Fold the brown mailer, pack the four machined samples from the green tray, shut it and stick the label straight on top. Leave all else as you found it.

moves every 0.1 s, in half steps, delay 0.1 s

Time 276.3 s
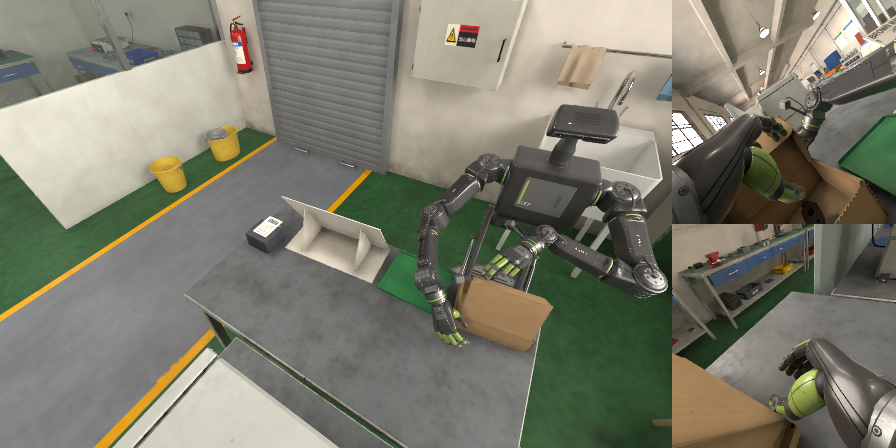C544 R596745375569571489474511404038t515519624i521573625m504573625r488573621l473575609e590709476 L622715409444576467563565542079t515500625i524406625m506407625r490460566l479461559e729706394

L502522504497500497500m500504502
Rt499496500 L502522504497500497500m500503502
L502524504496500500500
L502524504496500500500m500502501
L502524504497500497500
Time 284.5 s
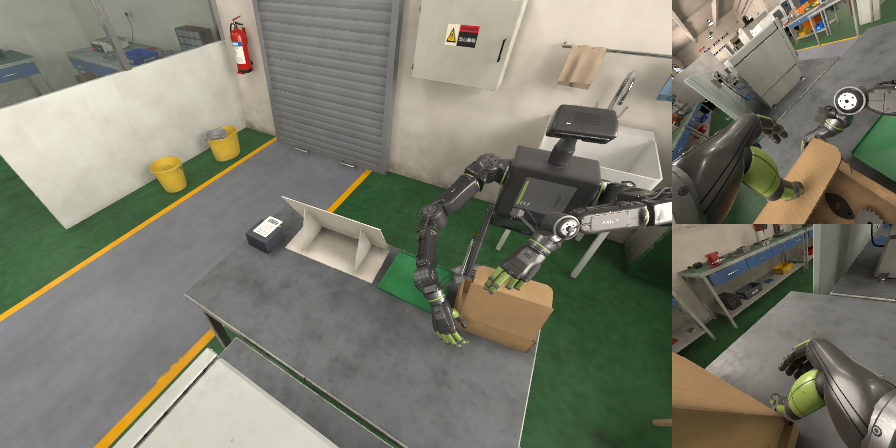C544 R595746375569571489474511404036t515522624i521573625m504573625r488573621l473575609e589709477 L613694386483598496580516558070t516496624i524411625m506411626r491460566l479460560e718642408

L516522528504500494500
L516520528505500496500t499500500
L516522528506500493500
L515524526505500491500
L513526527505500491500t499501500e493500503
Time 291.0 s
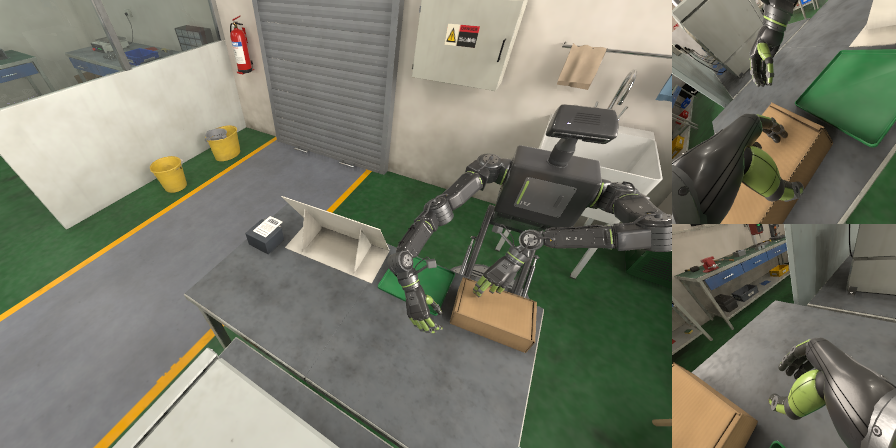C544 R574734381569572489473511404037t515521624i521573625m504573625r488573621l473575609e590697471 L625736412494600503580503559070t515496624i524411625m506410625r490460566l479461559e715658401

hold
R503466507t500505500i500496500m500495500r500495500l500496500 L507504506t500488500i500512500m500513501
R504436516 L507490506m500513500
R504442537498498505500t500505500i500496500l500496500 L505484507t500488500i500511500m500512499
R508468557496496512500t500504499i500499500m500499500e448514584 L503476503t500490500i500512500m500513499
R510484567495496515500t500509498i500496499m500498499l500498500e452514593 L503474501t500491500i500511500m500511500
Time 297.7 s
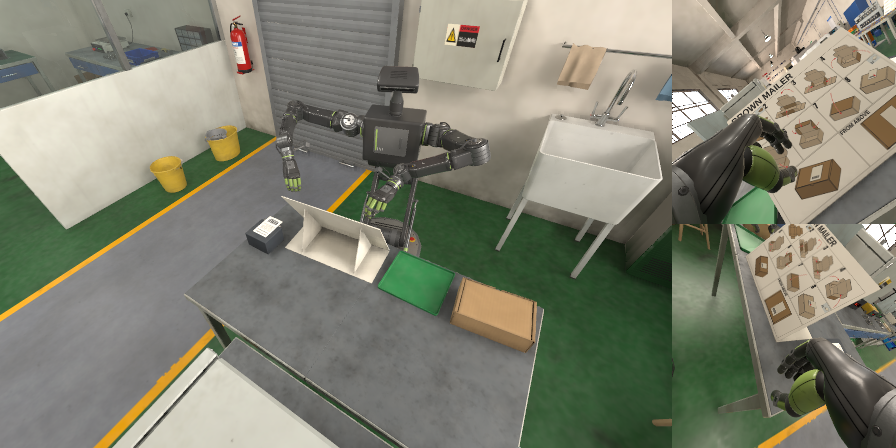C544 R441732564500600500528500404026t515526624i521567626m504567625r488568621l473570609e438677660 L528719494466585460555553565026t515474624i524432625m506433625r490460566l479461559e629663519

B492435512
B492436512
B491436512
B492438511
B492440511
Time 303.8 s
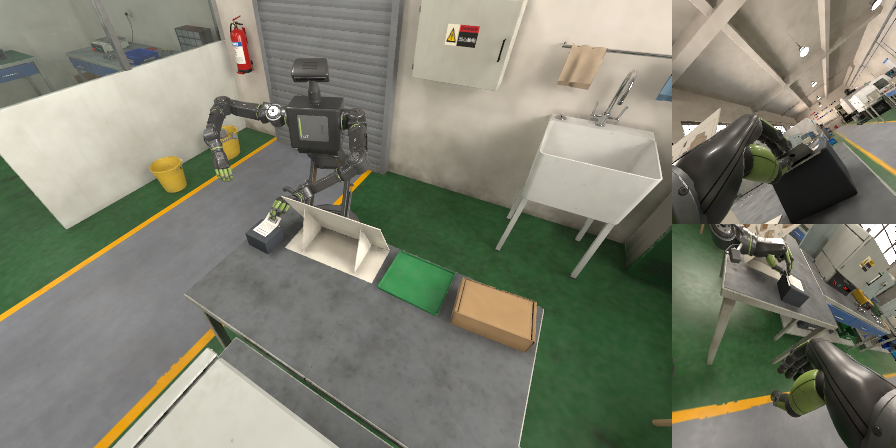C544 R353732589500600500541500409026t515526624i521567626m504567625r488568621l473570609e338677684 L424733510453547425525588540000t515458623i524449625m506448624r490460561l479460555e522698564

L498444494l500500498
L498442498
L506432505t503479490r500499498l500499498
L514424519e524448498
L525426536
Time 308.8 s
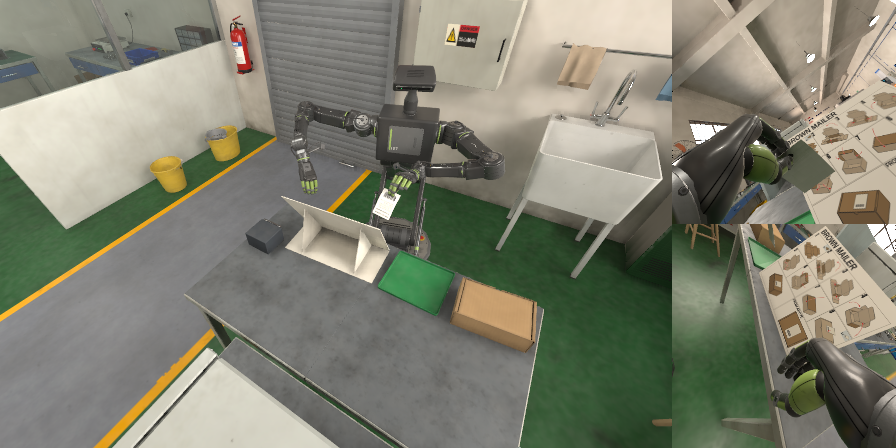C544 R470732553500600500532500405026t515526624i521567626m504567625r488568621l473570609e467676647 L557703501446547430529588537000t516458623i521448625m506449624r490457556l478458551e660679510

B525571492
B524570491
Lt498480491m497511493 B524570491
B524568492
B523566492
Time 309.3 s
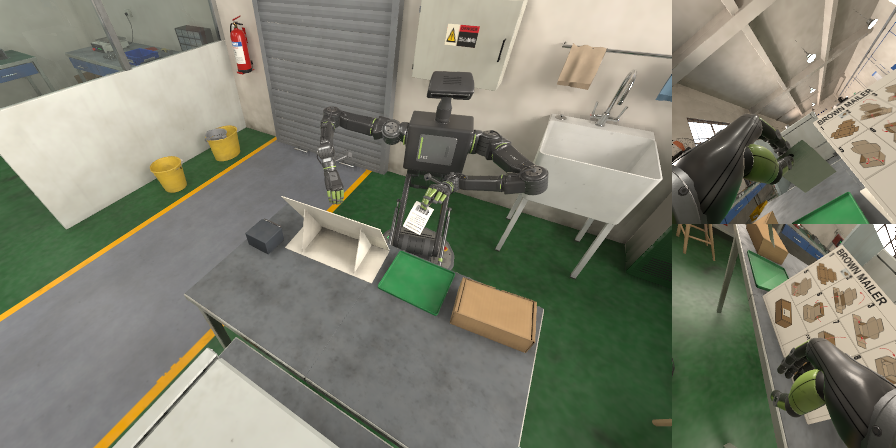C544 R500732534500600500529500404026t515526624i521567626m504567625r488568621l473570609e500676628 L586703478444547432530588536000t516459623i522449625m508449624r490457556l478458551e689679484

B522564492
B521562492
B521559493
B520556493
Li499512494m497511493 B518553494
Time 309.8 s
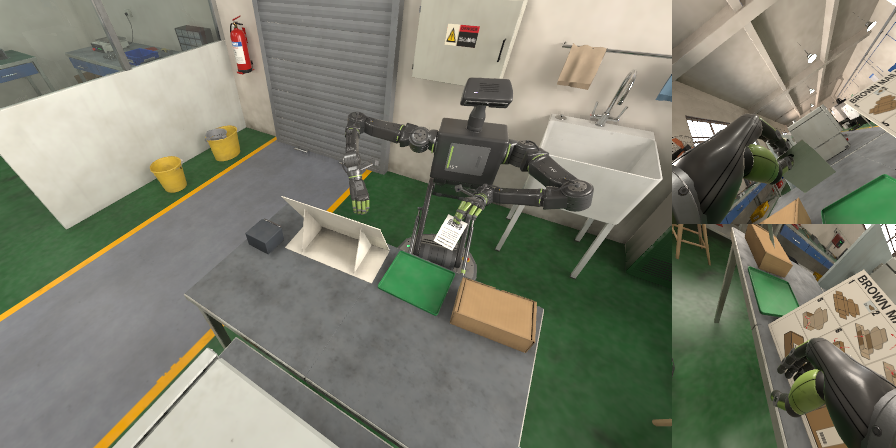C544 R524732517500600500526500403026t515526624i521567626m504567625r488568621l473570609e523676613 L609703459442547434531588535000t516459623i522449625m508450624r490457556l478458551e709679465

B517550494
B516546494
Li497509497m501508496 B514541495
B512536496
B511532496
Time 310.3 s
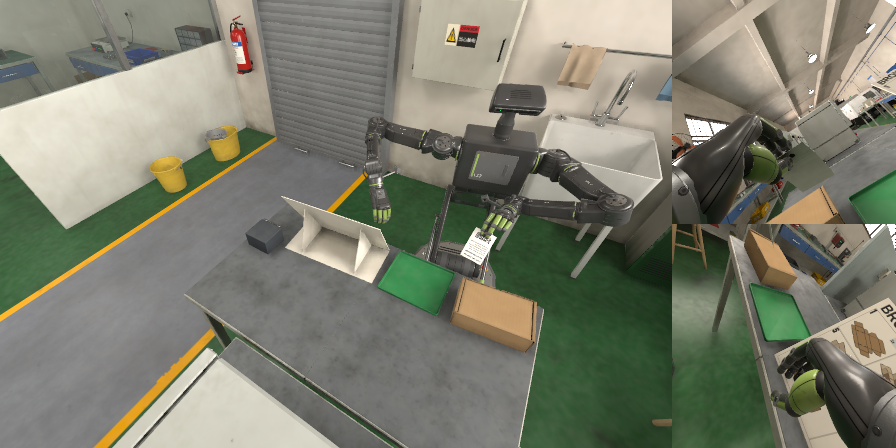C544 R546732501500600500524500403026t515526624i521567626m504567625r488568621l473570609e549676596 L629703441440547435532588535000t515459623i524449625m505449624r490457556l478458551e731679444

Li497510495m499510494 B510528496
Lt500478490i497512494m499512493 B508523497
B506517498
Lm502509496 B504512499
Li497512495m504506497 B502507499
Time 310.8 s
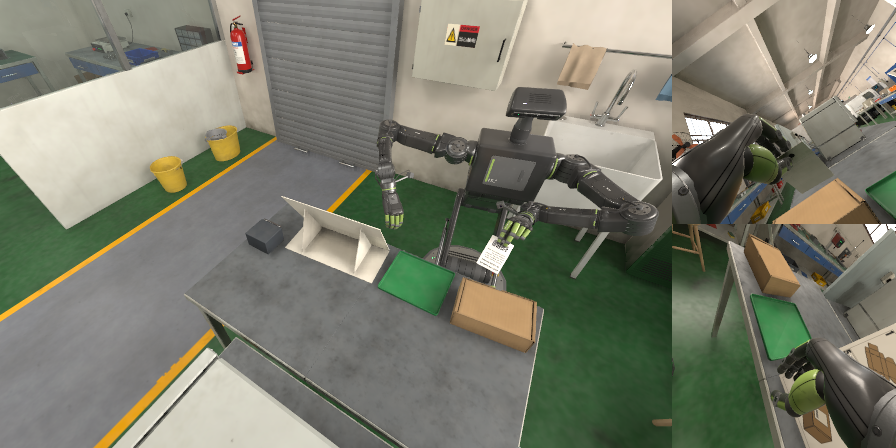C544 R556731494500600500523500403026t515526624i521567626m504567625r488568621l473570609e558676590 L638703433440547436532588535000t514459623i523449625m502449624r490457556l478458551e739679435

Lm503508496
Lm499512493
Lt500479491m499514492
hold
Lm503509495
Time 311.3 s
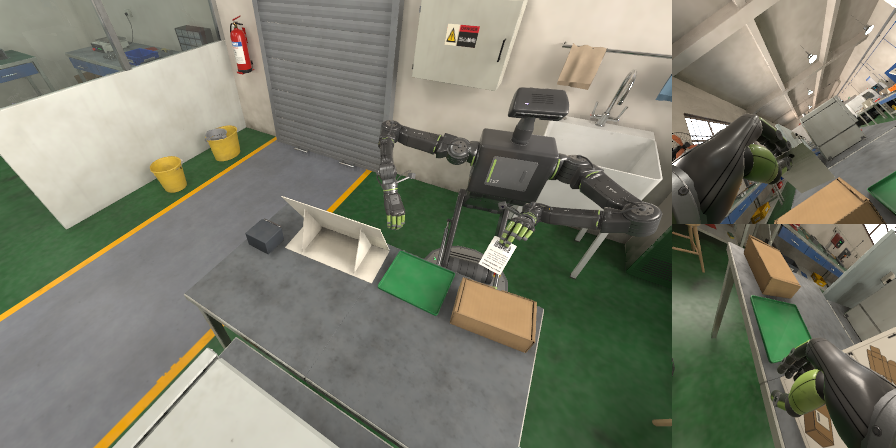C544 R556732494500600500523500403026t515526624i521567626m504567625r488568621l473570609e559676590 L638703433440547436532588534000t513459623i523449625m502449625r490457556l478458551e739679435

Lt502477490m504507496
hold
Lt501478490m500512493
Lm499514492
hold
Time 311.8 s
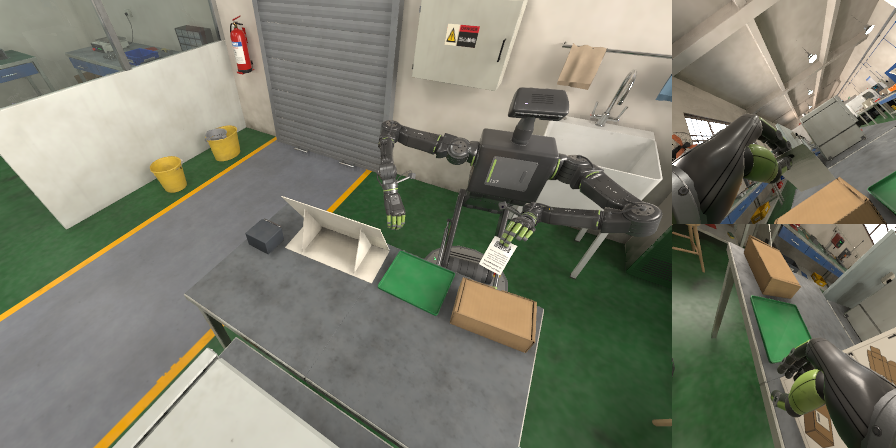C544 R556732493500600500523500403026t515526624i521567626m504567625r488568621l473570609e559676590 L639703433440547436532588534000t514458623i524449625m506447625r490457556l478458551e739679435

R507496490498498501500 L499500488500496500500
R523492456493496498500 L483506449500488500500m501512493
R537488425488492495500 L467512412500480500500e466506497
R542488411486492494500 L460514395500476500500e456508498
R542488411486492494500e479552431 L460514395500474500500t501479490m497515491e449510498
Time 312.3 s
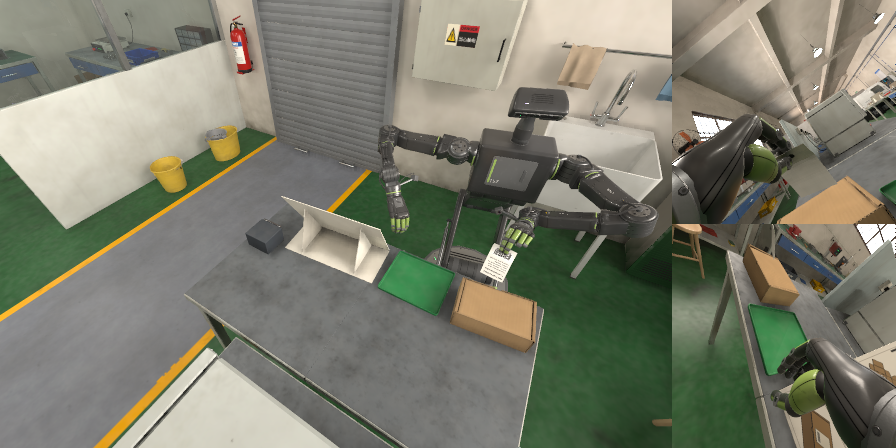C544 R561730482503600494527494404026t515526624i521567626m504567625r488568621l473570609e555685580 L634705420447547430529588537000t514458623i524449625m508448625r490457556l478458551e733681434

R542486413486490494500e483544426 L463514398500474500500e443514504
R542484413484490494500 L468516409499476502500e444516501
R545490415486492494500 L481542441500486500500t503479490m499513492e457532504
R545486415486492496500 L492548471500494500500e474530503
R545486415484492496500 L500530492t506478491m500512493e486518502
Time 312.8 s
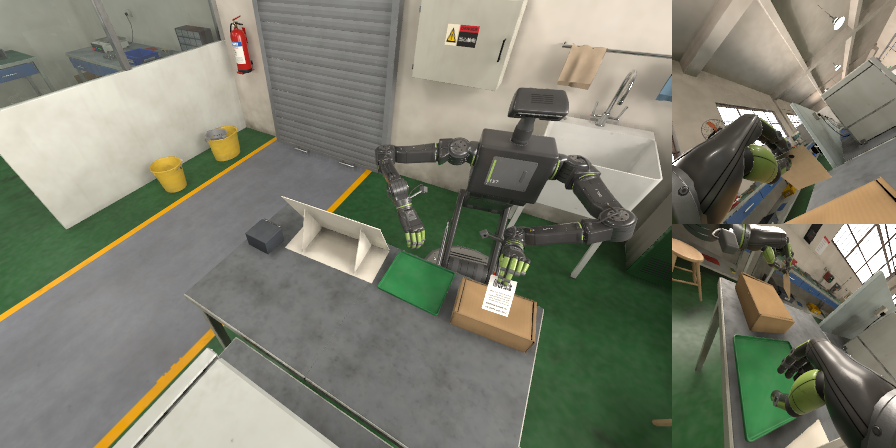C544 R571728460509598483533481407026t515526624i521567626m504567625r488568621l473570609e552694563 L626711398460547421521588542000t512458623i523450625m505448625r490457556l478458551e723685435

R544486413484492494500 Le496510501
R543488415486490494500 Lm502511494
R542486413486490494500
R542490413486492494500 Lt506478490m500513492
R542488413484492494500 Lm496517489
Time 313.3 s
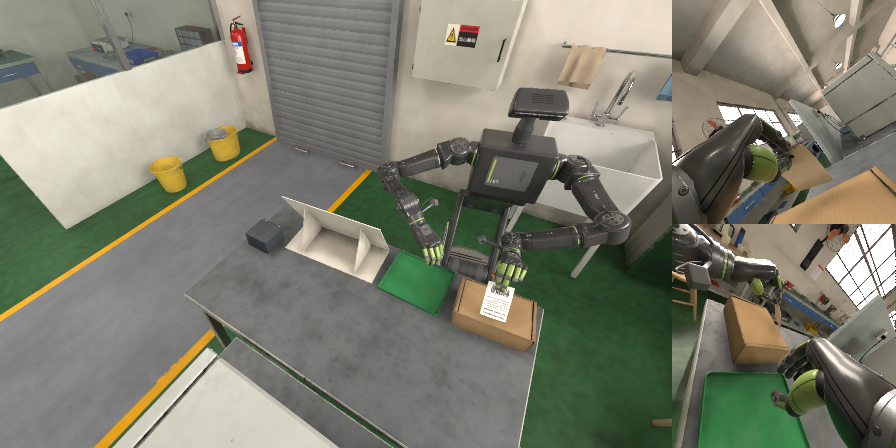C544 R583725433517594471540467415026t515526624i521567626m504567625r488568621l473570609e556705537 L626715397461547421521588542000t513458623i524450625m509448625r490457556l478458551e722688435

R542488413484492496500 Lt506479490m498516490
R542488413484492496500 Lm501512493
R542486413486492494500
R543488415486492494500
R542488413484492494500 Lt508478491m502511494
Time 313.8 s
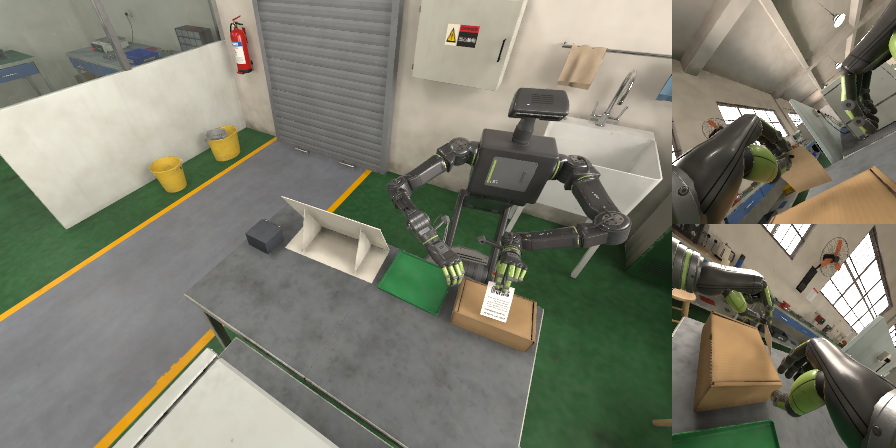C544 R593723411524589462544455422026t515526624i521567626m504567625r488568621l473570609e564709519 L626715397461547421521588542000t512458623i523450625m503448625r490457556l478458551e722688435

R537490425486494496500
R524494458493496498500 Lm501512493
Li497512495m499515491
hold
Lm500514492
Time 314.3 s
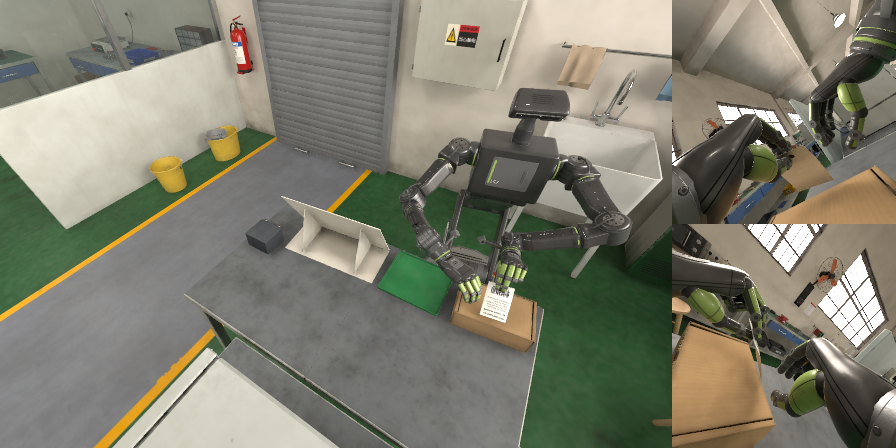C544 R600721395529585456547447429026t515526624i521567626m504567625r488568621l473570609e574709505 L626715396461547421521588542000t513458623i524450625m505448625r490457556l478458551e722688435

R501498502 Lt508478489i496510495m501512493
hold
L502498499
L502498499t508478490i496512495m503509495
L502498499
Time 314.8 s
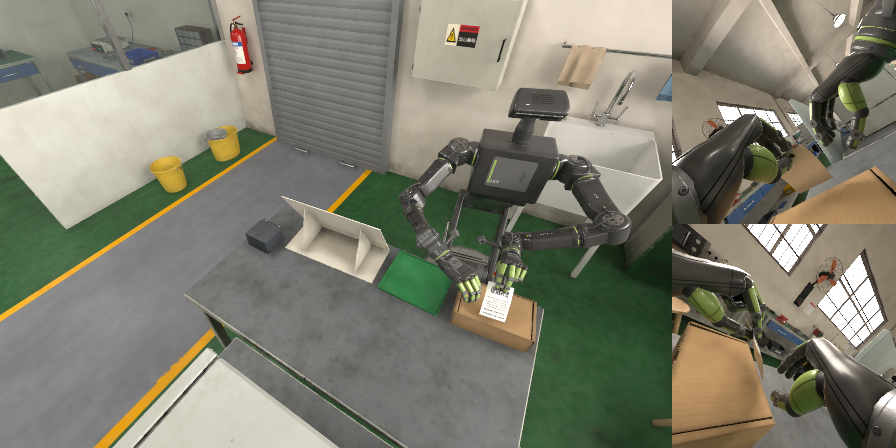C544 R600721395529585456547447429026t515526624i521567626m504567625r488568621l473570609e574710505 L626715396461547421521588542000t513459623i524449625m502449624r490457556l478458551e722688435

hold
Li495513494m500513492
hold
L504504501500502500500
L508516500500504500500i497515493m503509496
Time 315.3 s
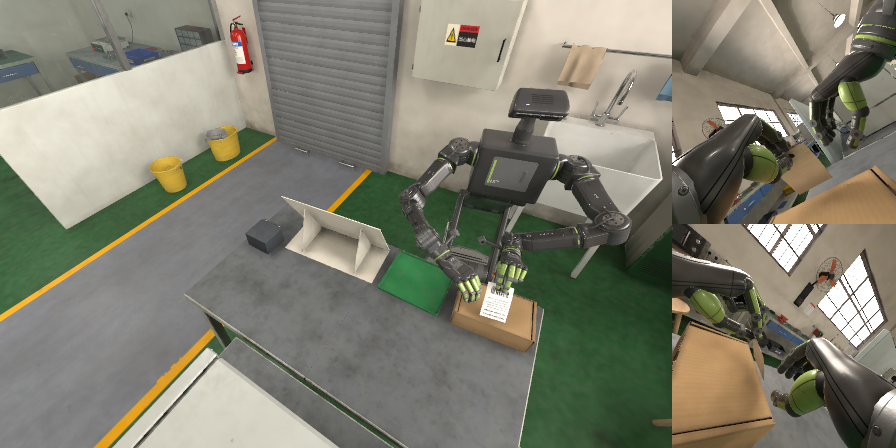C544 R600721395529585456547447429026t515526624i521567626m504567625r488568621l473570609e574710505 L626715396461547421521588542000t514459623i523449626m503449624r490457556l478458551e722688435

L510522506502506499500i497516492m503507496
L512520513508504498500m502509495
L512518520509500495500t505478490i496514493m499513492
L512518520509500495500i494509496m499515491e500498500
R521502492e507496494 L509520518511500495500
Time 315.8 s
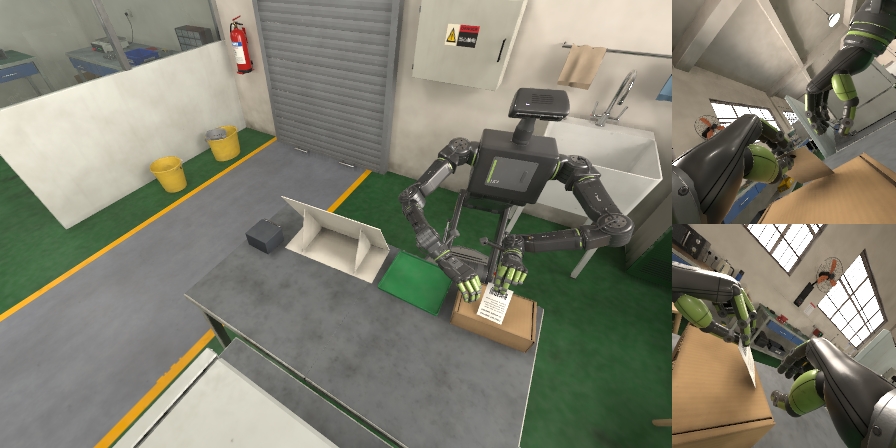C544 R600721395529585456547447429026t515526624i521567626m504567625r488568621l473570609e574710505 L628721399460552425524586546000t515459623i523450625m506448625r490457556l478458551e725689435

R547508481 L511520516510500493500i498515493m499513492
R563510472 L510522514509500493500
R567512471500502500500 L510524512509500495500
R565512471 L508524512511500495500i502519490m499510494
R563514472 L506524513511500495500
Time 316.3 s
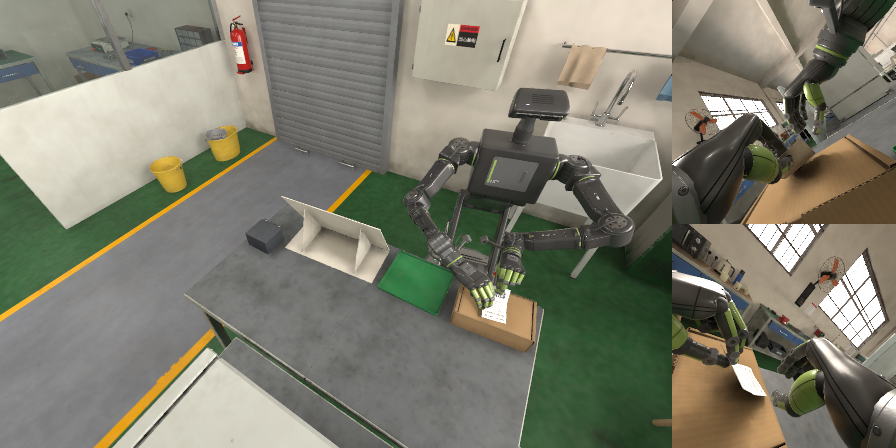C544 R611724390529585456546447429026t515526624i521567626m504567625r488568621l473570609e579710500 L630727402462560429528580552000t515459623i517449625m506451624r490457556l478458551e725690435

R552518477 L505516509
R539524485 Lt501477490i498514493m498511493
R523520492 Li497513494
L501498502502500499500
Li498516493m497512493
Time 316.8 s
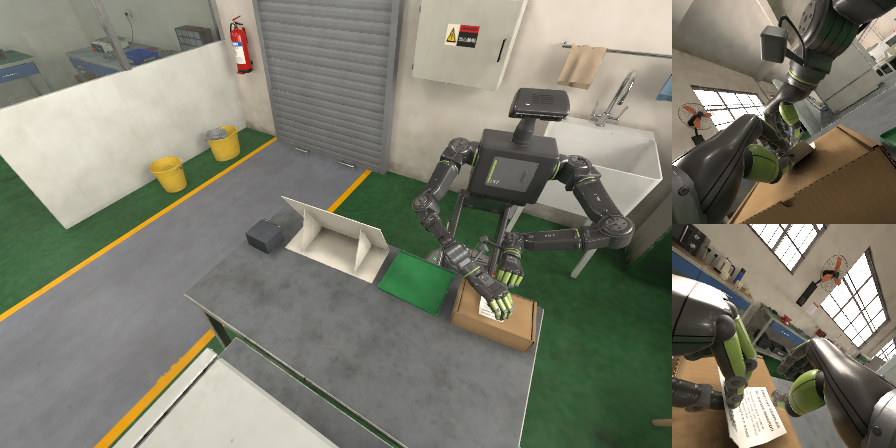C544 R623730384529585456546447428026t515526624i521567626m504567625r488568621l473570609e586712495 L631732404464564432530577556000t517459623i521449625m507451624r490457556l478458551e726692435

Lt501478490i500518491m498511493
Li498516493
Lt499477489i497510495m498511493
Lm501507496
R499498502 L499496502t496476489i495506497m501506497
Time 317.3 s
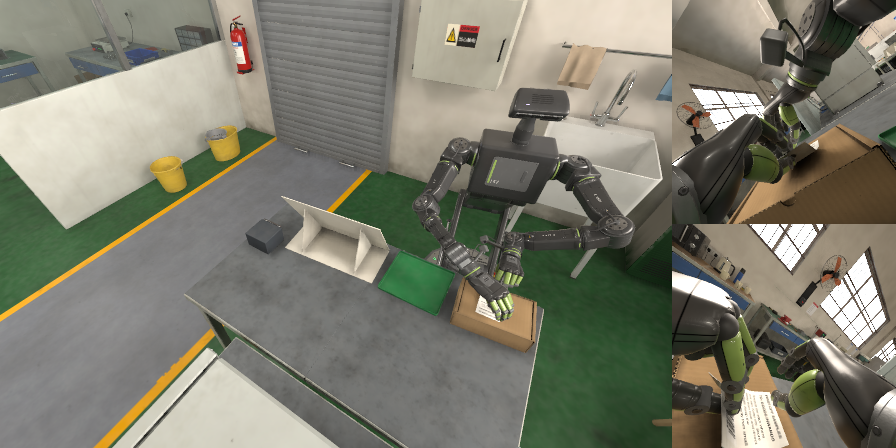C544 R623730384528585456546447429026t515526624i521567626m504567625r488568621l473570609e586712495 L631732404464565433530576557000t519460624i527451625m504451623r490457556l478458551e726692435

Lt496478490i496509496m499509495
Lt495486495i497509497m499506497
Lt495487495i497511496m500505498
Lt494486495i497510496m501503499
R501498504 Lt494485494m500504498
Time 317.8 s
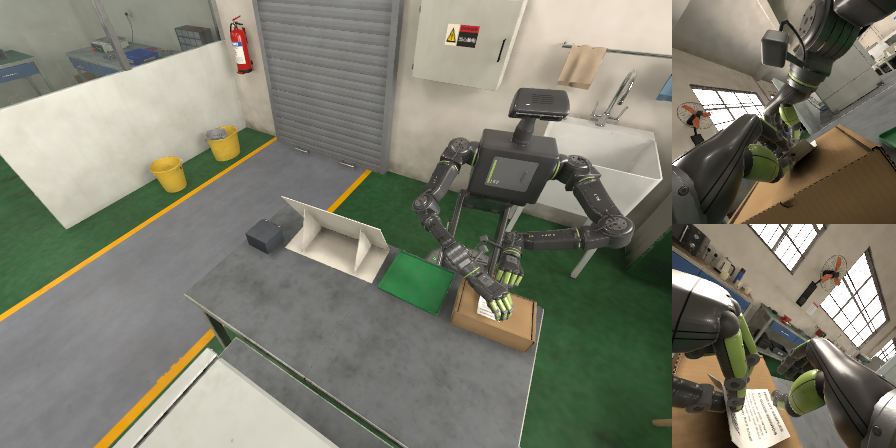C544 R623730384528585456546447429026t515526624i521567626m504567625r488568621l473570609e586712495 L631731404464565433530576557000t518460624i525449626m505450624r490457556l478458551e726691435

R497500505 L504498501498504501500
R495504505 L507498502498506501500t495484493i497508497m500506496
R495506505 L507498502500506500500
R495506505 L504498501
R497506503 L504498501500502500500t495483493i497509496m499507497e504492499
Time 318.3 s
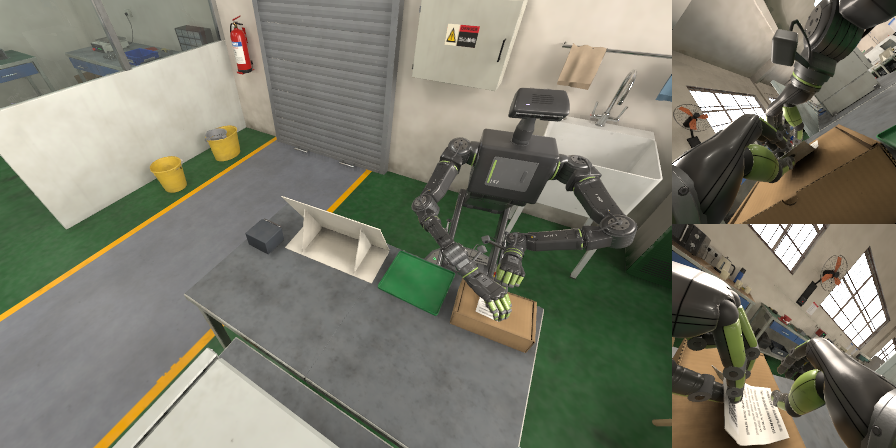C544 R622731384528585456546447428026t515526624i521567626m504567625r488568621l473570609e586713496 L632732404461564434532577556000t517460624i524449626m506450624r490457556l478458551e729691435

R499508502 L502498501500502500500t495482492m499507496
R501510502 L501496502i497510496
R501508502 Lt495481492
R502508501 Li497511495
R503510503 Lt495480491
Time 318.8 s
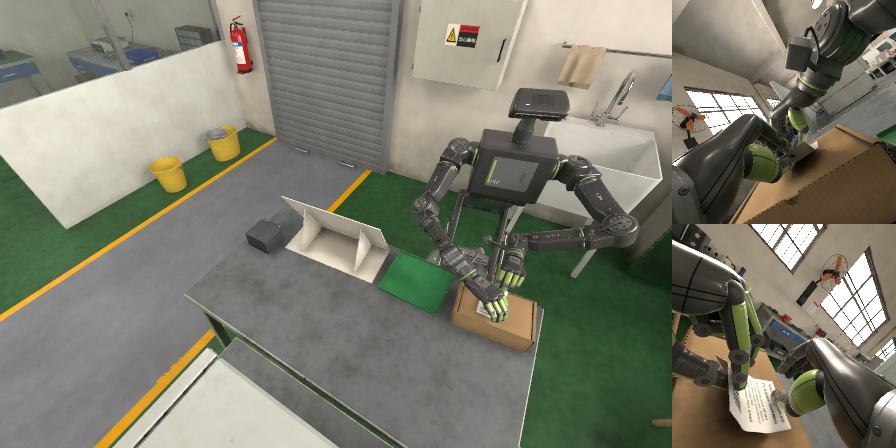C544 R621734385529585456546447429026t515527624i521567626m504567625r488568621l473570609e586714496 L632731404461564434533577555000t517459624i524449626m505449624r490457556l478458551e729690435

R501496502 Lm500508496
Rt501497501
Rt501497501
R503498503
Rt500499500
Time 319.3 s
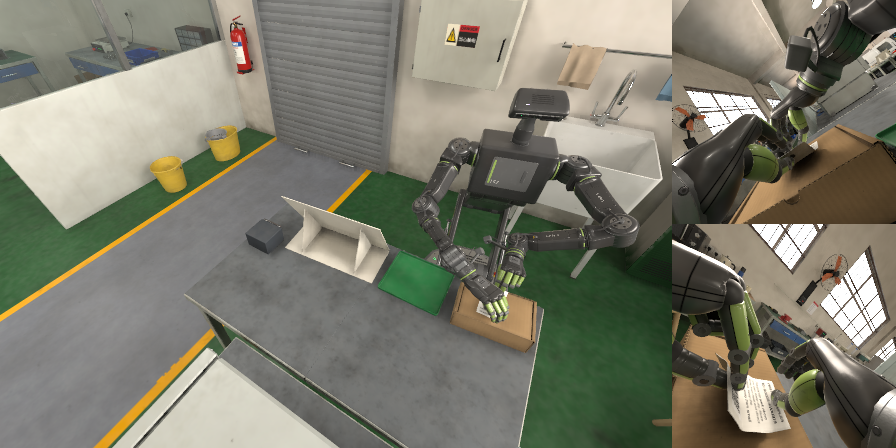C544 R621734384529585456546447428026t515527624i521567626m504567625r488568621l473570609e586714496 L632731404461564434533577555000t517460624i524450625m506450624r490457556l478458551e729690435

hold
Lt495479490
L499498502500498500500t495478490
L497498505500496500500m499509496
L497498505500494500500t495477489i496511495
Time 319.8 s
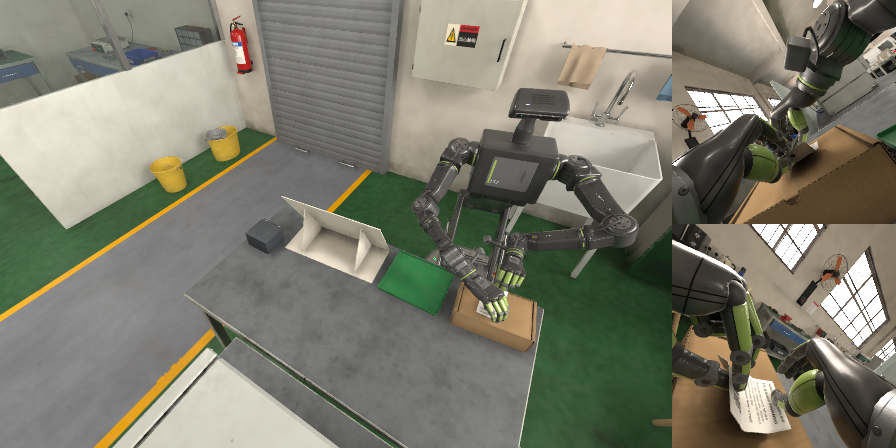C544 R621734385528585456546447429026t515527624i521567626m504567625r488568621l473570609e586714496 L632731404462564434532577556000t516459624i524449625m506449624r490457556l478458551e728690435

Rt500498501
R501502502 L499496502500498500500
R501506502 L499496502i497513495m500509495
hold
hold
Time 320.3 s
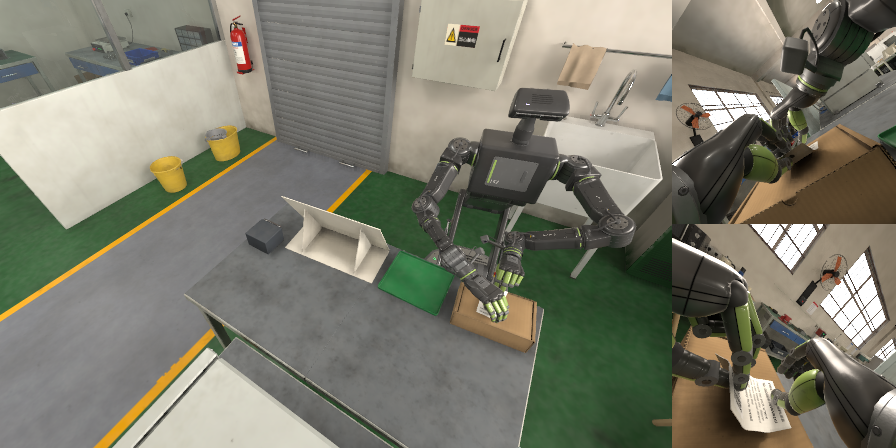C544 R621734385529585456546447429024t515528624i521567626m504567625r488568621l473570609e586714496 L631731404463564433531576557000t514459624i524450626m505449625r490457556l478458551e726691435

R502504501t500496500
Rt500495500 Lt498477490i497511495
Lt499486494i498507497m500506497
Lt500498499i499501499m500501499
Rt499495501 Lt500502500i499498500m500498500
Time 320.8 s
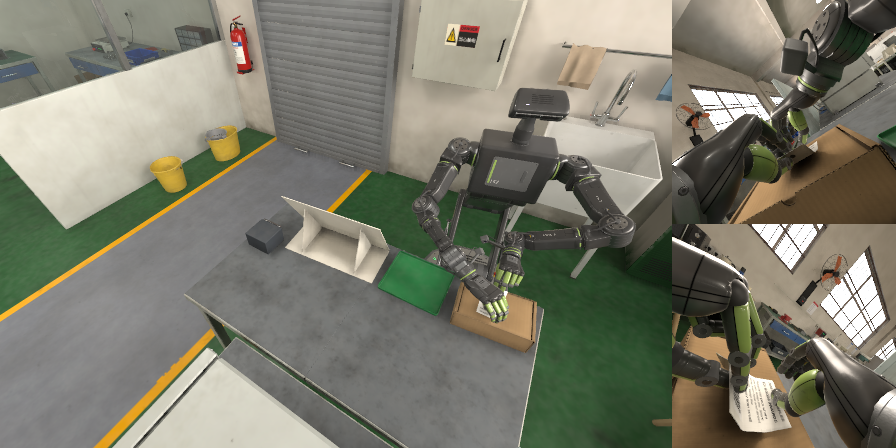C544 R621734385529585456546447428024t515528624i521567626m504567625r488568621l473570609e586714496 L631731404463564433531576557000t514460624i525450625m505449625r490457556l478458551e726691435

Rt499494501 Lt500503500i500496500m500496500
Lt500508500i501490500m500491500r500501501l500501501
Lt500510500i500488500m500491500r500501502
Rt499494501 Lt500510500i500492500m501494500r500501505l500501504
Rt499493502 Lt501507500i499497500r500501504l501501504
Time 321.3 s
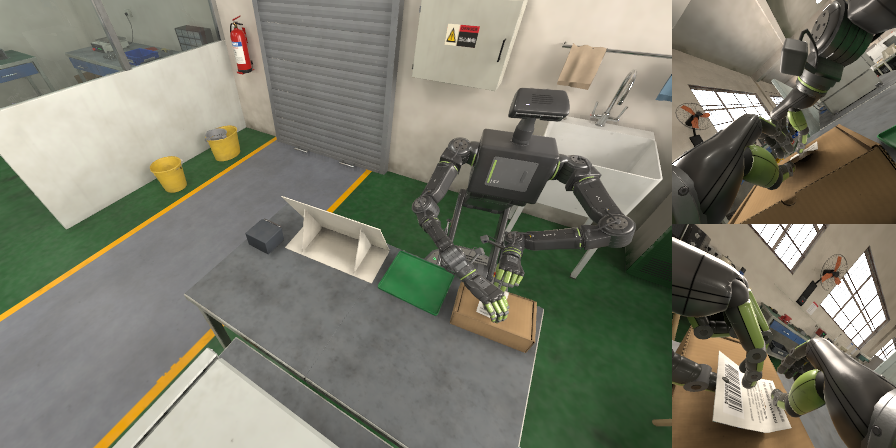C544 R621734385529585456546447429025t515527624i521567626m504567625r488568621l473570609e586714496 L631731404463564433531576557017t515470624i524438625m505439625r490458558l478460552e726691435

Lt500505500r500501507l501501506
hold
Lr500501504l500501504
Rt499493501 Lt500500501r500500502l500500502
L505496511t500499501
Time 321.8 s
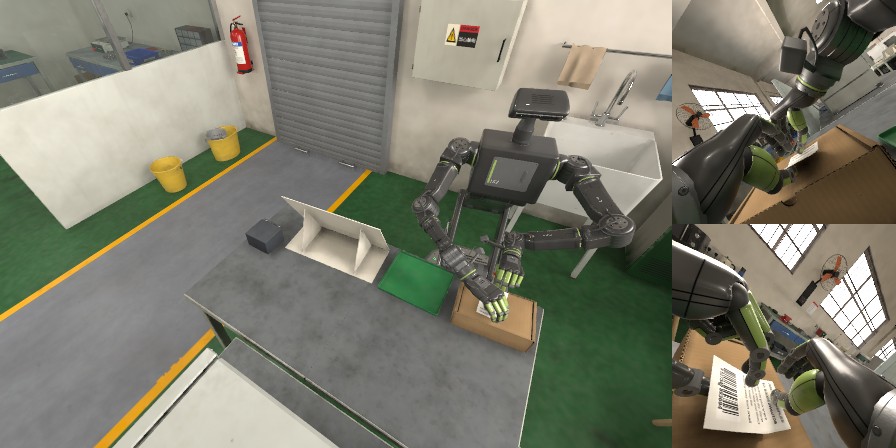C544 R621734385529585456546447429025t515527625i521567626m504567625r488568621l473570609e586714496 L631731404463564433531577557021t515474624i523438625m506438625r490460565l479461559e726691435

L514494529t500498500r500500501
L527492544t500498500e515500500
Rt497493500 L538488547e523496500
R504506505 L551484527t500496500e539490499
R506506515 L572478497t500497500e571478501
